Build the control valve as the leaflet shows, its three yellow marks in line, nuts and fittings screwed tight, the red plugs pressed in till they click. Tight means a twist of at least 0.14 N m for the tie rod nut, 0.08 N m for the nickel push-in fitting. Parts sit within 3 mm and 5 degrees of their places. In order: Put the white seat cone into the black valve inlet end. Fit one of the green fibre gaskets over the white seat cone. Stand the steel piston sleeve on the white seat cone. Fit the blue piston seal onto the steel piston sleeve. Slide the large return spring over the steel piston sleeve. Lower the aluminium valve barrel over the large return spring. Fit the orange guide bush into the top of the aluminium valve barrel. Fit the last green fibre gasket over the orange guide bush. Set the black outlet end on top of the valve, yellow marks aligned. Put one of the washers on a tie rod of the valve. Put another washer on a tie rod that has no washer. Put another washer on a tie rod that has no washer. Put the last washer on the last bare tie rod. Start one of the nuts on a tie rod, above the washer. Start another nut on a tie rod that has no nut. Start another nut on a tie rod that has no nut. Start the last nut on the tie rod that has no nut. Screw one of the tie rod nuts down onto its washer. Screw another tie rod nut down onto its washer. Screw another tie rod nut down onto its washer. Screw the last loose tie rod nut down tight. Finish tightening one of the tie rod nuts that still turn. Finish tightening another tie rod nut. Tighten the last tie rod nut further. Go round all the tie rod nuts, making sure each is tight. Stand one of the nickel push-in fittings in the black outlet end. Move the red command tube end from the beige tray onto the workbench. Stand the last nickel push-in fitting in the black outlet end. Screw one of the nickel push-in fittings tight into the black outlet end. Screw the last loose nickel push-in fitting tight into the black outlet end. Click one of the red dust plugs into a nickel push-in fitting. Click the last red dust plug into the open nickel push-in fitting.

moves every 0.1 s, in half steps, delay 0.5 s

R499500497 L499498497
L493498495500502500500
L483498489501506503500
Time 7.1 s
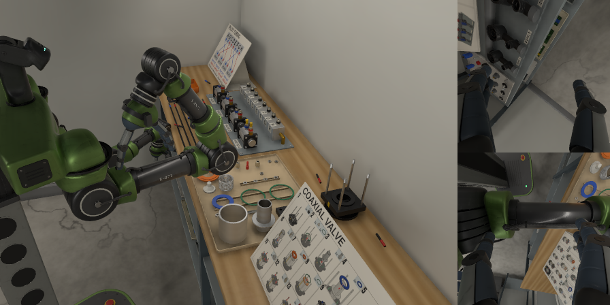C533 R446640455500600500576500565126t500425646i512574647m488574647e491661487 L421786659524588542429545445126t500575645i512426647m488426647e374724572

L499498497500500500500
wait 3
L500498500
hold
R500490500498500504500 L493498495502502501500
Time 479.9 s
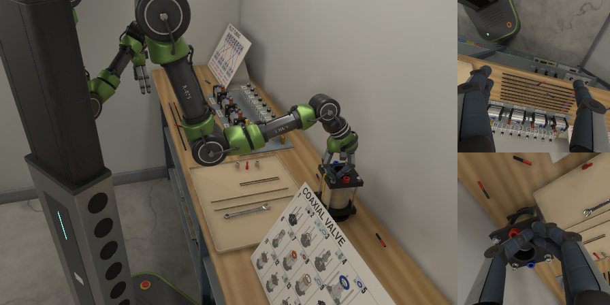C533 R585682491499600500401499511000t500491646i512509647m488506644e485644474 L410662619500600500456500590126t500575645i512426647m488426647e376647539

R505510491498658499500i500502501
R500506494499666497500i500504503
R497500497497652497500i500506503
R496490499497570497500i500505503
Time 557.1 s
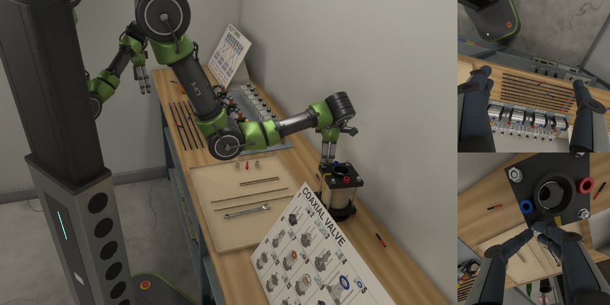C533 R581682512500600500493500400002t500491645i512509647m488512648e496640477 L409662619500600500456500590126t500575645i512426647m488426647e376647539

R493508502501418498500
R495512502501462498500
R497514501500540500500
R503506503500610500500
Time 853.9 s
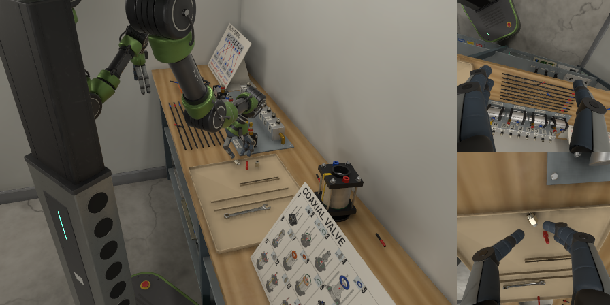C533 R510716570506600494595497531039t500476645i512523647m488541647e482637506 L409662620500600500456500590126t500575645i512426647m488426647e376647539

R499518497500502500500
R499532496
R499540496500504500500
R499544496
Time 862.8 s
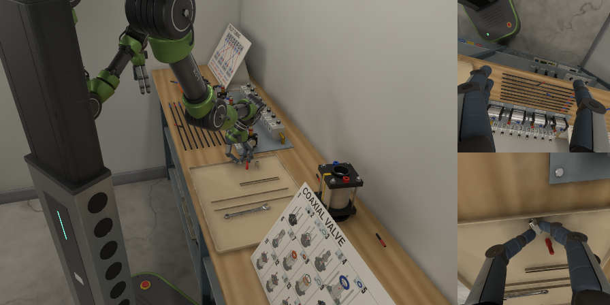C533 R510723569507600495596494529017t500495643i512517648m488541647e483637507 L409662619500600500456500590126t500575645i512426647m488426647e376647539

hold
R498496499t500503498
hold
R499498497
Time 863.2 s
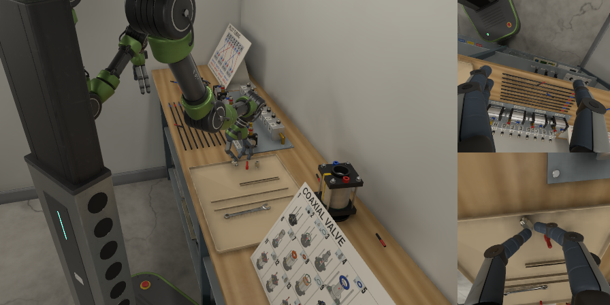C533 R510719569507600495596494529020t500488647i512509646m488541647e482638505 L409662619500600500456500590126t500575645i512426647m488426647e376647539

hold
hold
Rt500499501
Rt500489504i500511503m500506501
Rt500471507i500528508m500514502
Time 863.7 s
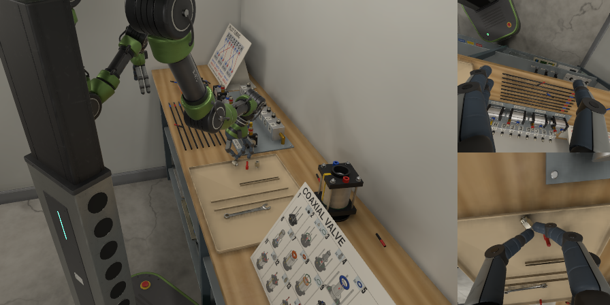C533 R510718569507600495596495529015t500492645i512507645m488541647e482638505 L409662619500600500456500590126t500575645i512426647m488426647e376647539

Rt500451505i500553505m500527501
Rt500446498i500550500m500527499
Rt500465496
Rt500477494i500523494m500509498
Ri500513496
hold
Rt500503499i500498499m500496500
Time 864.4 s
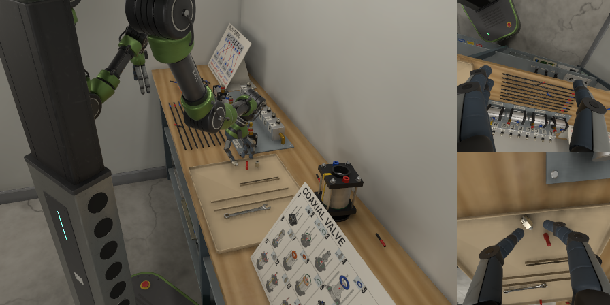C533 R510718569507600495596495529060t500466652i512533653m488555649e482638505 L409662619500600500456500590126t500575645i512426647m488426647e376647539

R497502497500498500500t500511500i500489500m500488500
R498506495499496502500
R494512492501490503500t500510499i500490499m500490499
R494518492501488504500t500509499i500490499m500490499
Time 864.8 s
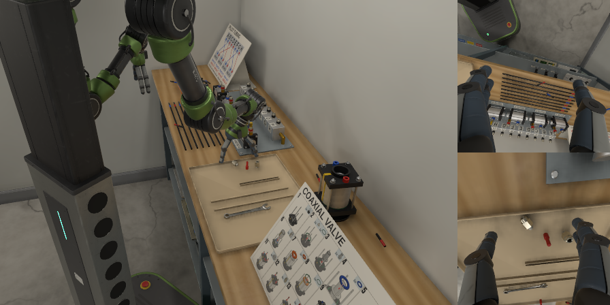C533 R510718569507600495596495529126t500427647i512571648m488573647e482638505 L409662619500600500456500590126t500575645i512426647m488426647e376647539

R493522489502486505500t500510499i500490499m500489499
R493522489502484505500t500511500i500489500m500488500
R492518491502486505500t500512500i500488498m500487497
R494514494t500512495i500487494m500487492
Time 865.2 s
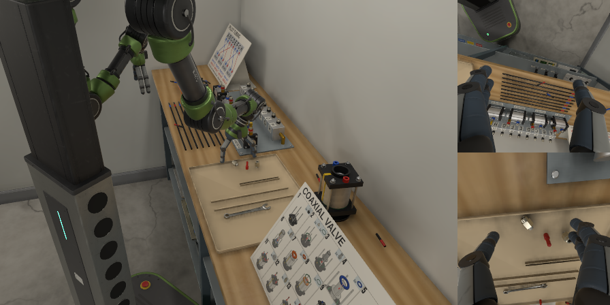C533 R510719569507600495595495530112t500435646i512564647m488563647e482638505 L409662619500600500456500590126t500575645i512426647m488426647e376647539

Rt500512491i500487489m500487487
R497504497500498500500t500513485i500487486m500488487
R499500497t500512488i500489490m500489492
Rt500511492i500490494m500489496
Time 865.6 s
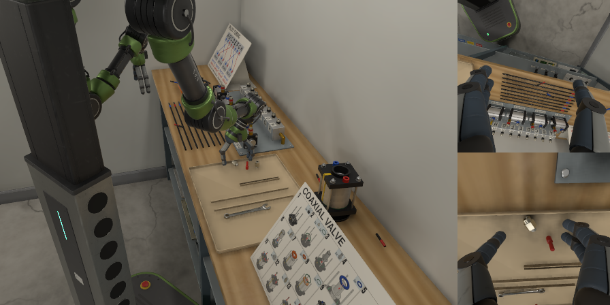C533 R509722568505600496593497536088t500446645i512552646m488551646e482637506 L409662619500600500456500590126t500575645i512426647m488426647e376647539

Rt500510497i500490498m500491499
Rt500506499i500494499
Rt500505500i500496500
Rt500503499i500498499m500498499
